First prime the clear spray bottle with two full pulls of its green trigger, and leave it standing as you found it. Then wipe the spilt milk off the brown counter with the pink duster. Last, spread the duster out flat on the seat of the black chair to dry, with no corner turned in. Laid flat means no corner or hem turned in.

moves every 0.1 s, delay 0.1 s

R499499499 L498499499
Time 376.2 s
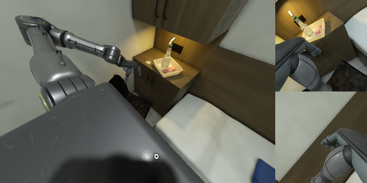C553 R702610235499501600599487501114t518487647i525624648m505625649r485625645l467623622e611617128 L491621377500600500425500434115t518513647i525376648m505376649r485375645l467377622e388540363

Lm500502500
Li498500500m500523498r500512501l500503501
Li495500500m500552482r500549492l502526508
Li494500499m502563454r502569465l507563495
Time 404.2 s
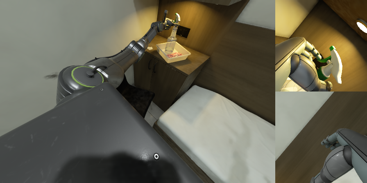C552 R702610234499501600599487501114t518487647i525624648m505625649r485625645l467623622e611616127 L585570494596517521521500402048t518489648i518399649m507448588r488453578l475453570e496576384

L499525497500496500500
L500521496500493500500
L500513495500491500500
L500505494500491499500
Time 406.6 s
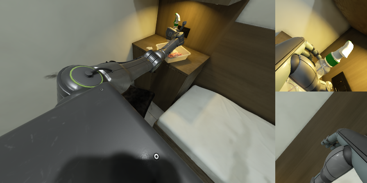C552 R701608235499501600599487501114t518487647i525624648m505625649r485625645l467623622e610615127 L585579492558517579581500441048t518489648i518399649m507448588r488452578l475453571e519581371

L497500500
hold
hold
hold
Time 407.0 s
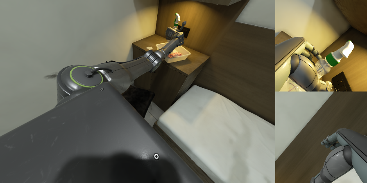C552 R701608235499501600599487501114t518487647i525624648m505625649r485625645l467623622e610615127 L585579492558517579581500441048t518489648i518399649m507448588r488452578l475453571e519581371

Lt500499500i500501500
Lt500496500i500505500
Lt500492500i500508500
Lt500490500i500510500
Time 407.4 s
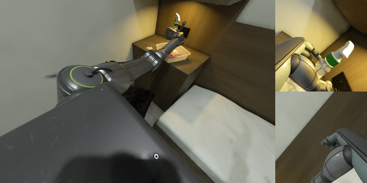C552 R701608235499501600599487501114t518487647i525624648m505625649r485625645l467623622e610615127 L585579492558517579581500441044t518487648i518403649m507448588r488452578l475453571e519581371

Lt500489500i500511500
Lt500490500i500511500
Lt500490500i500511500
Lt500490500i500505500
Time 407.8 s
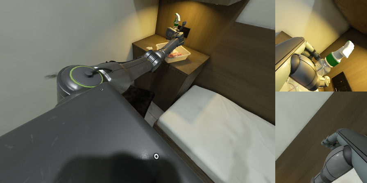C552 R701608235499501600599487501114t518487647i525624648m505625649r485625645l467623622e610615127 L585579492558517579581500441024t518474648i518416649m508448588r488452578l475453571e519581371

Lt500501500i500501500
Lt501498498i501506498m500500499r500500499l500500499
Lt501492497i502513496m500500496r500500496l500500497
Lt501487496i502515496l501500497
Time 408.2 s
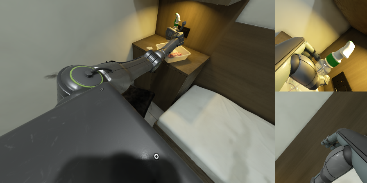C552 R701608235499501600599487501114t518487647i525624648m505625649r485625645l467623622e610615127 L585579492558517579581500441019t518471648i518420649m508448587r488452578l475453570e519581371

Lt501487497i501512497m500500496r500500496l501499497
Lt501486497i501512497m500500496r500500497l501499497
Li501513497m500500496r500500497
Lm500500496r500499497l500500497
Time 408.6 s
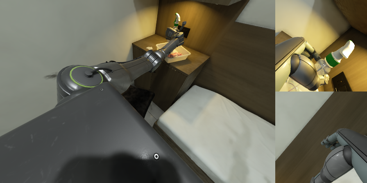C552 R701608235499501600599487501114t518487647i525624648m505625649r485625645l467623622e610615127 L585579492558517579581500441017t518469647i518421648m508448581r489452573l475452566e519581371

Lm500500496r500499497
Li502514497m500500496r499499497l500499497
hold
L497499499500502500500m500499498r499499498l500499498
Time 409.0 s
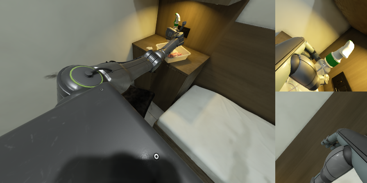C552 R701608235499501600599487501114t518487647i525624648m505625649r485625645l467623622e610615127 L585579492558517579581500441017t518469647i518421649m508448576r488451569l475452562e519581371

L497499500500506500500
L496499501500511500500
L495499502500516500500t501486497i502514496m500499499r500498499l500499499
L494499502500520500500
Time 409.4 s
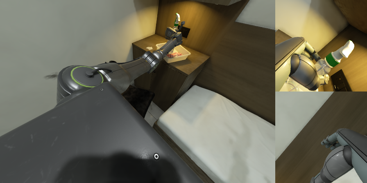C553 R701611234500501600599487500114t518487647i525624648m505625649r485625645l467623622e610618127 L587583492564518575576500435017t518469647i518421649m508447575r488450568l474451561e517586372

L494499502500522499500
L494499502501522499500
L495499502501522500500
L496499502501522500500
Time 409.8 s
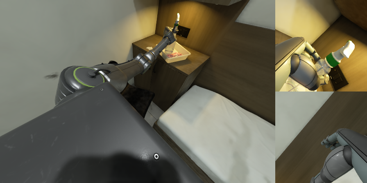C552 R702610234499501600599487501114t518487647i525624648m505625649r485625645l467623622e611616127 L587581491580517558559500419017t518469647i518422648m508446574r488449567l474450560e507590375

L496497502500520500500t501488497i502511497
L496497502500518500500
L496496502500516500500t501489498
L496496502501514499500i501511498
